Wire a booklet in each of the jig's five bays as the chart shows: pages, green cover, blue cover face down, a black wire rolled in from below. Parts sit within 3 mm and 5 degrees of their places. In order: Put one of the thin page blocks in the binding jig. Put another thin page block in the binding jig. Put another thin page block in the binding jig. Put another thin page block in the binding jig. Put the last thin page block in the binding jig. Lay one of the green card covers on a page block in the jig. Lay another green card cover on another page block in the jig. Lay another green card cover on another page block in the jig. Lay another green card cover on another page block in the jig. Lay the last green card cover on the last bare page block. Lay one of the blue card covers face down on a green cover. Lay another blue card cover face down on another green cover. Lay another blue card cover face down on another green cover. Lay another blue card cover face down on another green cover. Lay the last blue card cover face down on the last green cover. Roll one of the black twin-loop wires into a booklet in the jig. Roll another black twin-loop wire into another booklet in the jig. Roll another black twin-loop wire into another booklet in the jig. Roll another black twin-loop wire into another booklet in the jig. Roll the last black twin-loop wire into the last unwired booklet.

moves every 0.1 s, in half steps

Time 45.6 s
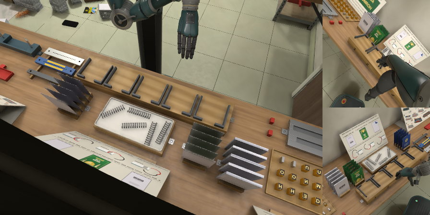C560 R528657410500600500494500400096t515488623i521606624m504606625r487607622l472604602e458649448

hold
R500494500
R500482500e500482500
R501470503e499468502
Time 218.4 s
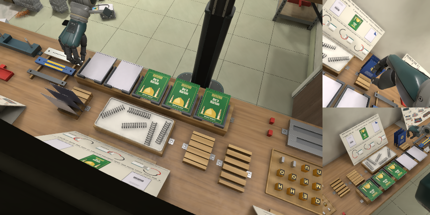C560 R420648383493598482463481409010t515535624i524559626m506559625r490540566l479539559e458633491

R434500424527500491500e455464372
R437510419524500492500e474470364
R440520416523498493500
R459522429515498496500
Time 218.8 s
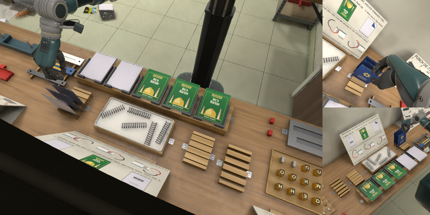C560 R405651367500600501462501407010t515535624i524559626m506559625r490540566l479539559e451625462

R479520452507498499500
R496514476
R503506493
hold
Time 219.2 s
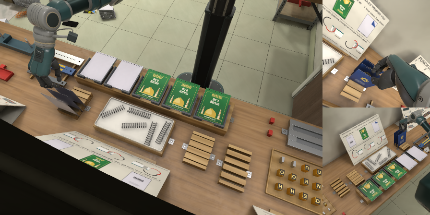C560 R403653362501600502463502407010t515535624i524559626m506559625r490540566l479539559e452622453

hold
hold
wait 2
R505498503
hold
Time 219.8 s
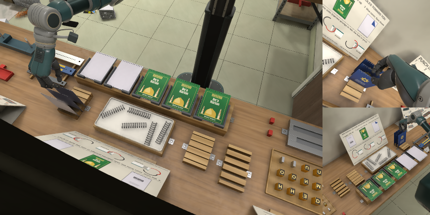C560 R403654362500600502463502407010t515535624i524559626m506559625r490540566l479539559e452623453

hold
hold
R504504502
R504510502500502500500
R505520504
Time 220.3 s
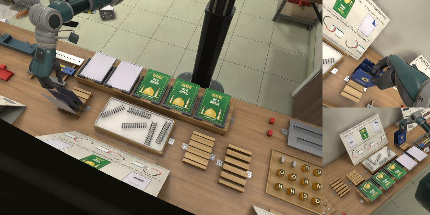C560 R403654362500600502463502407010t515535624i524559626m506559625r490540566l479539559e452623453

R504526506499502497500
R506526510
R507522512
R507514512
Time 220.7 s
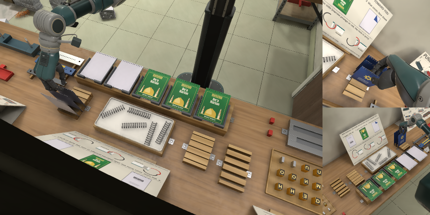C560 R404661364502600502461502408010t515535624i524559626m506559625r490540566l479539559e453626455

R505508509
hold
hold
Rt500502500i500496500m500497500
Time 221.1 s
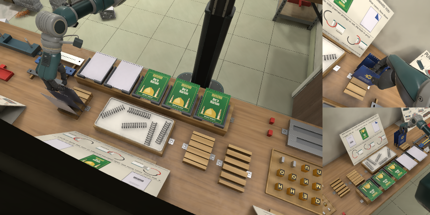C560 R404662365502600502461502408010t515535624i524559626m506559625r490540566l479539559e454626456

Rt500504500i500494500m500495500
Ri500493499m500495500
Rt500504500i500494499m500495500
Rt500504500m500495500
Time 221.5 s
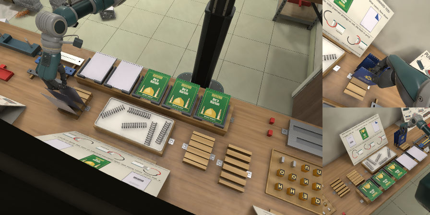C560 R404662365502600502461502408000t515538624i524552625m506554625r490540566l479539559e454626456

Rt500499500i499500500m500499500
Rt500504498i498498499m500499498l500500499
R504498502t501510496i498496498m500497497r500500497l500500497
Rt501512496i499494498m500495497
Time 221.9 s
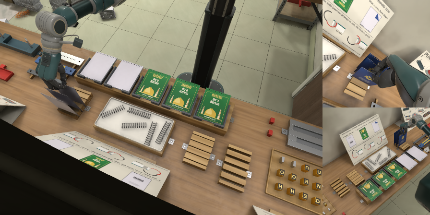C560 R404662365502600502461502408000t515540624i523551625m506552624r490540564l479539558e454626456

Rr500500497
Rr500500497l501501498
Rl501501498
R503496504r500500497l501501498
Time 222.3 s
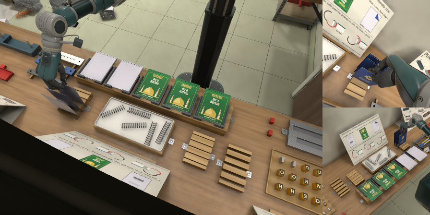C560 R404662365502600502461502408000t515540624i524551625m507552624r490540561l479540555e454626456

Rr500500497l500500498
hold
Rr500501498l500500498
hold
R502492501
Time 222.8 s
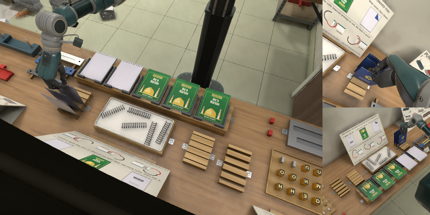C560 R404661365502600502461502408000t515540624i524551625m507552624r490540558l479540552e453626457

R502482501r500501499l500501499
R505462504
R508440511
R523430526495500502500r499501499l500501499
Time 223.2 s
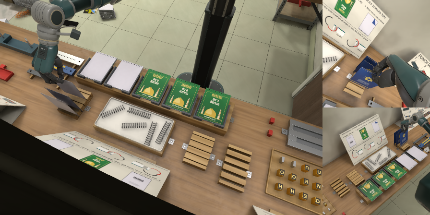C560 R404654366502600502461502408000t515540624i524551625m507552624r490541557l478541552e452624457

R546434548487500505500
R565454564480500508500
R579476567473500509500r500502499e521534619
R590494563468500511500e558570605
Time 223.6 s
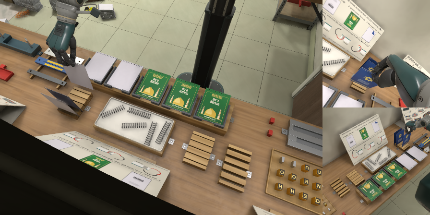C560 R419643379494599484462483409000t515540624i524551625m507552624r490543556l478542551e453628479

R600506564463500513500e599596598
R608516565460500514500e626596602
R616520564459500516500
R617522561459500516500
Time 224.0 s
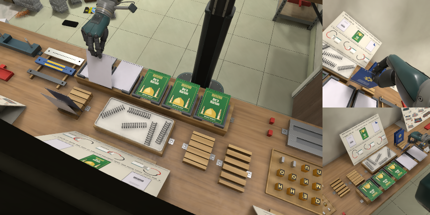C560 R442646391483588456466453418000t515540624i524551625m507552625r490543556l478542551e478647500

R618526554457500515500
R621528549456500517500
R621530544456500517500
R621530540456502517500
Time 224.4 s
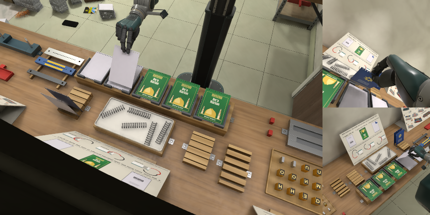C560 R467652400473567431474426438000t515540624i524551625m507552625r490543556l478542551e515651521

R620536535456500517500
R619540530454500518500
R611550522454500518500e514474527
R600556513457498515500e489502499
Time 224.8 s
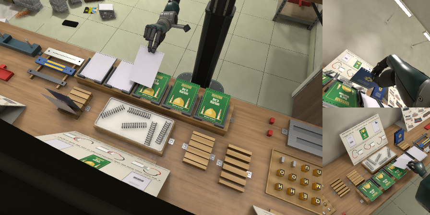C560 R491659406465537414485407466000t515540624i524551625m507552625r490543556l478542551e529641532

R573550504470498512500e474516485
R543538498483498507500
R518522495492498503500i498494497m499496498
R506508496
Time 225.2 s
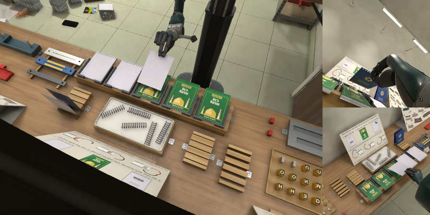C560 R499665407464524410489403478000t515540624i524551625m507552625r490543556l478542551e526644529

hold
hold
hold
R501502498
R500504496
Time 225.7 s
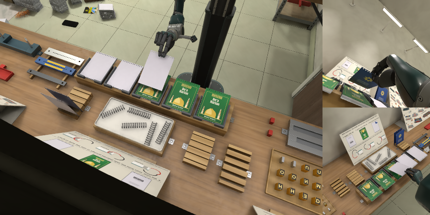C560 R499665407464524410489403478000t515540624i524551625m506552625r490543556l478542551e526644529

R498504495
hold
Rt502511496m500497499
hold
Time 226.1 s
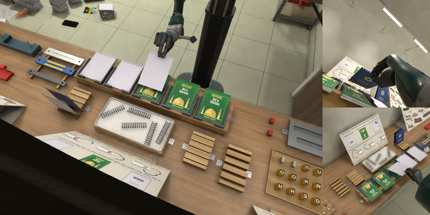C560 R498666406464524410489403478000t515540624i524551625m506552625r490543556l478542551e526645529

hold
R502506496497500501500
R502516496492500503500
R501530494484500506500
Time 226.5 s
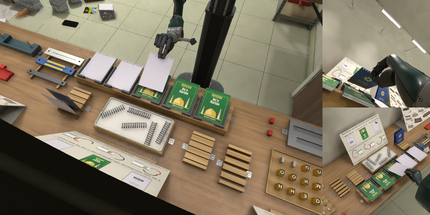C560 R498668406464520409491402482000t515540624i524551625m506553625r490543556l478542551e525646527

R500546491475502506500
R500558487469500505500e479548428
R501562485468500507500e467550416
R501554489472500507500e471540422
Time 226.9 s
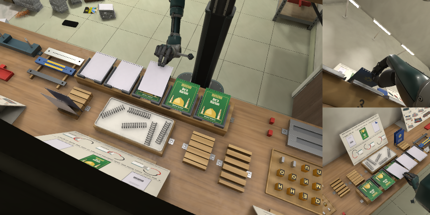C560 R498678404463500407495400502000t515540624i524551625m506553625r490543556l478542551e521655513

R501544494480500506500e479528437
R502534496489500504500e481518456
R502522496495500502500t501510497i499495498m499496498e484510473
R501512498t501504499i499497499m500498499e489504486
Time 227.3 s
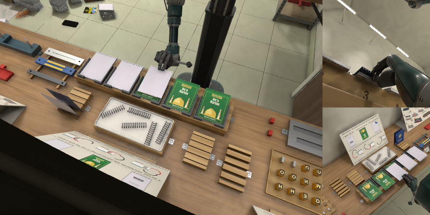C560 R498685403463488408498401514000t515541623i524552625m506553625r490543556l478542551e517660503

R501508498t500498501i500499500m500499500e495502496
Rt500498500i499500500m500501500e497500501
Rt500497500i500501499m500502500
Rt500497500i500501499m500502499
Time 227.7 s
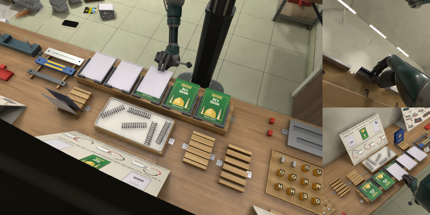C560 R498686403463488408498401513000t516540623i524553625m506554626r490543556l478542551e516660502

Rt500495500i500503499m500503499
Rt500494501i500503500m500503500
Rt499493500
Rt499494501
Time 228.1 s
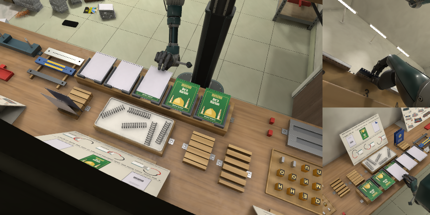C560 R498686403463489408498401513006t515536623i524556625m506558625r490543556l478542551e516660502

Rt500498500i500503500m500502500r500498502l500499502
R503500504t500501501r500499504
R506500510r500498507l501498506
R509500518504500500500l500499503
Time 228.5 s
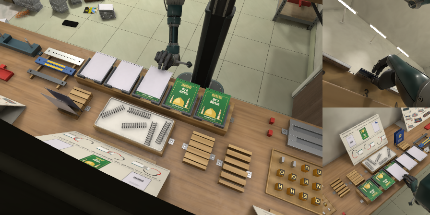C560 R498686404463489408498401513010t515534624i524559625m506559625r490541561l478540555e516660503

R512498526510500498500r500500504l501498504
R508492521526500492500i500501501r500500502l501499503
R501484507544500488500t500499500r500500502l501499503
R499480497556500485500
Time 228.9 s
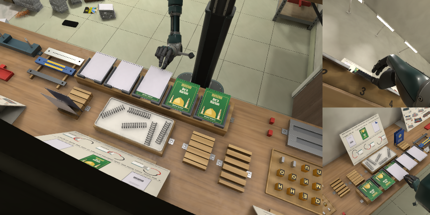C560 R499684407463514408491401488011t515534624i524560626m506560625r490541564l479539558e517654516

R499480493561500483500r500500502l500500501
R496482485557500483500r500499501l500500501
R492484476546498487500r500499501
R490490471534498490500
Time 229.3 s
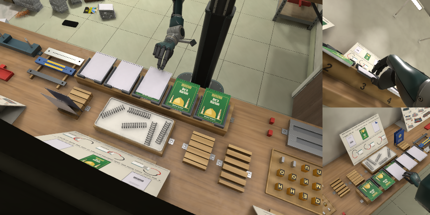C560 R498682404468552421481414452012t515533624i524560626m506560625r490540566l479539560e522645528

R490496471521500492500
R492498476511500496500
R494498484
R497500492
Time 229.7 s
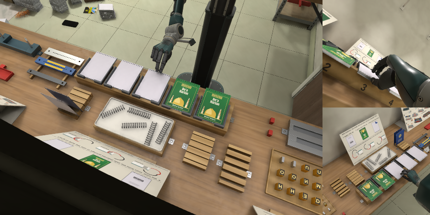C560 R496682400469558425478419446013t515532625i524560626m506560625r490540566l479539560e527647526

Rt500501500
Rt500502500
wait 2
R502500496t500503499
R502500501
R503490508500500500500t500503499
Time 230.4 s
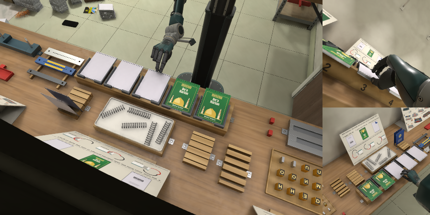C560 R497682401469558425478419446011t515534624i524560626m506560625r490540566l479539560e527647527

R504476515503500499500i500499500
R486452515508502497500
R459424507514502493500t500499500
R434416490521500492500
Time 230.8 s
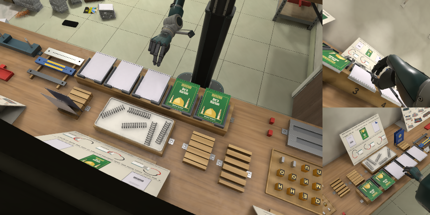C560 R493672404470563428476423441009t515535624i524559626m506560625r490540566l479539560e535643529

R418428481526498492500e554546424
R406442473529498490500e486566409
R393452464533500487500e393568413
R381458456534502485500e324552418
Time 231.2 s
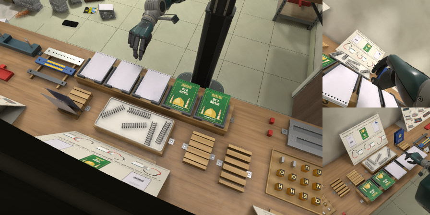C560 R473658398477579443471438427010t515534624i524559626m506560625r490540566l479539560e531656512

R375462451533502487500e306528409
R377466446535500488500
R383472439535500488500
R384476436532500489500
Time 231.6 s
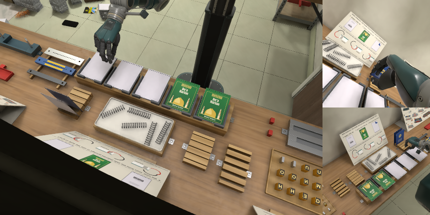C560 R449652389484591462466459415010t515534624i524559626m506560625r490540566l479539560e490657490

R386480432532500489500
R385486430532500489500
R388494424529500490500e411424380
R394502420527500491500e435422376
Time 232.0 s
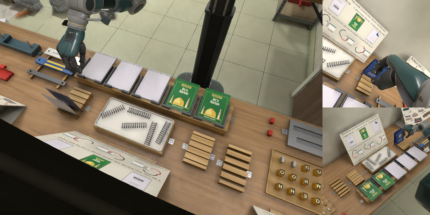C560 R420649373495599488463487408010t515534624i524559626m506560625r490540566l479539560e465642466

R411512422523500493500e457422382
R425518429518498495500e474424392
R450520443512498497500
R472518460
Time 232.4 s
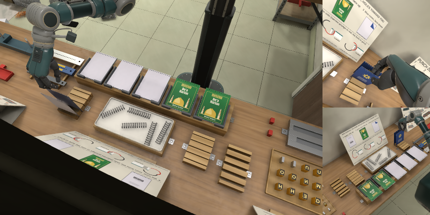C560 R402652359502600502462503407010t515534624i524559626m506560625r490540566l479539560e458626443

R491512478
R502506492
hold
hold
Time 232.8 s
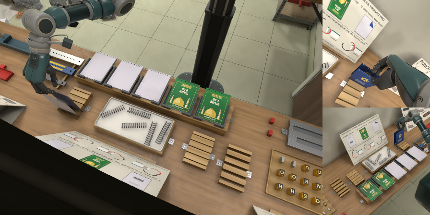C560 R400654356501600503463503407010t515534624i524559626m506560625r490540566l479539560e458624440

hold
R504500500502500501500
R504500502
R504504502500500500500
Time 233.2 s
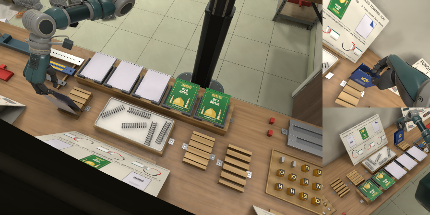C560 R400654356500600503463503407010t515534624i524559626m506560625r490540566l479539560e459624439

R503514504498502499500
R504524506
R505526507498502499500
R506522510
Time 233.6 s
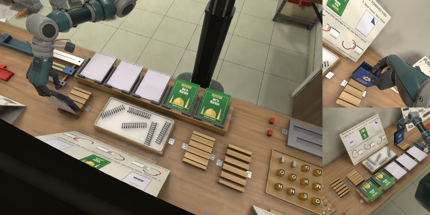C560 R401659357501600502461503408010t515534624i524559626m506560625r490540566l479539560e459626441

R507518512
R506512512
R504506506m500501501
hold
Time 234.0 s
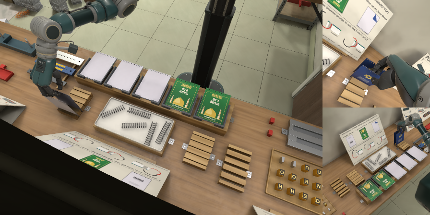C560 R401662359501600502461502408010t515534624i524559626m506559625r490540566l479539560e460628443

R504500502
Rt500501501i500497500m500499501
R504498502t500503500i500494499m500495500
Rt500504501i500494500m500495500
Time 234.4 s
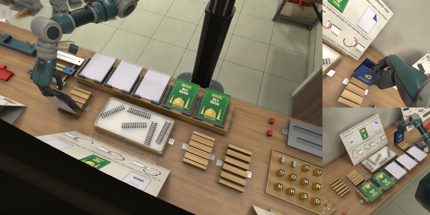C560 R401662359501600502461502408007t515535624i524556626m506557626r490540566l479539560e460629443

Rt500505500i500494500m500494500
Rt500505500m500496500
Rt500505500m500499500
Rt501506498i499497498m500498498r500500499l500500499
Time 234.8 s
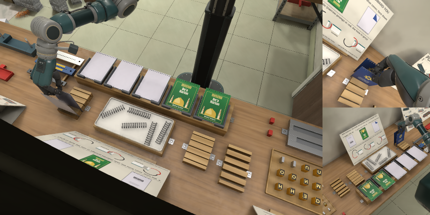C560 R401662359501600502461502408000t515539625i525552626m506552626r490540566l479539560e460629443

Rt501510496i498495498m500496497r500500497l500500498
Rt501513494i498493497m499493496l501500497
Rt501512495m499494497r500500497l501501497
Rm499494497r500500497
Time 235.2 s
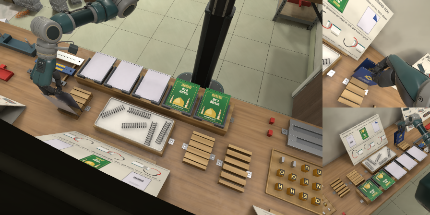C560 R401662359501600502461502408000t515540624i524551625m506552625r490540563l479539557e460629443

Rt502512496r500500497l501501498
Rr500500497l500500498
hold
Rr500501497l500500498
R504496502
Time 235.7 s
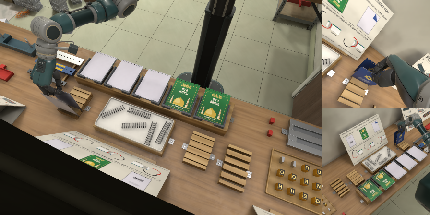C560 R401662359501600502461502408000t515540624i524551625m506551625r490540559l479540554e460629443

R507494503
Rr499501498l500501498
hold
hold
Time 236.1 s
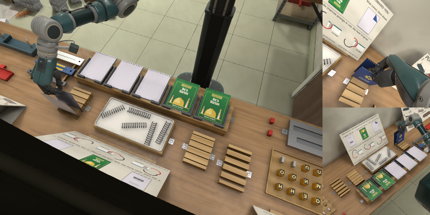C560 R402662359501600502461502408000t515540624i524551625m506551625r490541557l478541552e460629444

R501488503t501513496r500502499l500501499
R503476504
R506454505
R512438512
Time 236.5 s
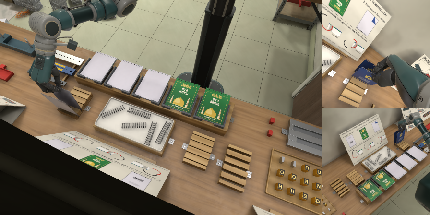C560 R402657359501600502461502408000t515540624i524551625m506552625r490543556l478542551e459628444

R530432530496500500500
R550440548490500502500
R574458562481500507500
R593478569475500510500
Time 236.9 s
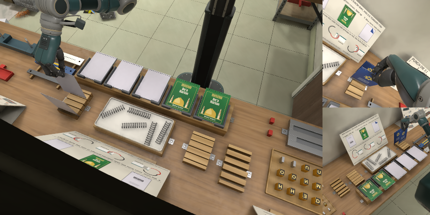C560 R411644368498600494461494408000t515540624i524551625m506552625r490543556l478542551e460634456

R607496564471500510500e559580604
R612504558469500509500e579578595
R615510551469500509500e595572590
R615514546470500512500e609564588
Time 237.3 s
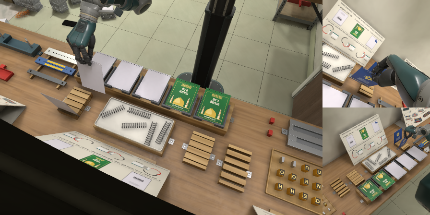C560 R434644380489595472463470412000t515540624i524551625m506552625r490543556l478542551e476651478

R615516542470500512500e622556583
R617516538470500512500e635542580
R619518535470500512500e645528581
R618518532470500512500e638504591
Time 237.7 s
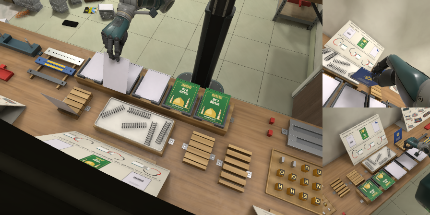C560 R459648387480585451467447422000t515540624i524551625m506552625r490543556l478542551e505661495

R618518527468500511500e621480600
R617520525468498511500
R618520521470498512500
R618520517470500512500
